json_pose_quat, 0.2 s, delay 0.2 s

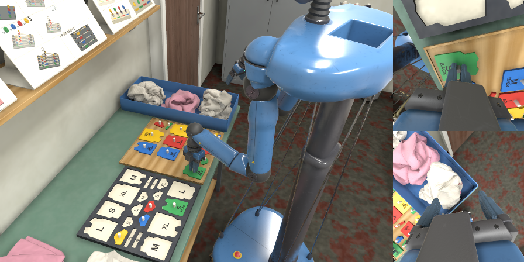R 517 -308 227, 41 -9 -91, -21 -98 0, 94. L 347 230 32, 0 0 -100, 100 1 0, 12. Base. Camera -355 1058 1105, 51 -60 -62, -75 -66 2
{"right": {"position": [0.517, -0.308, 0.227], "rotation": [0.022, 0.971, -0.102, 0.215], "gripper": 0.094}, "left": {"position": [0.347, 0.230, 0.032], "rotation": [0.002, -0.705, -0.709, 0.001], "gripper": 0.012}, "base": [0.000, 0.000, 0.000]}

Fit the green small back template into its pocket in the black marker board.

{"left": {"position": [0.347, 0.230, 0.039], "rotation": [0.001, -0.705, -0.709, 0.000], "gripper": 0.000}}
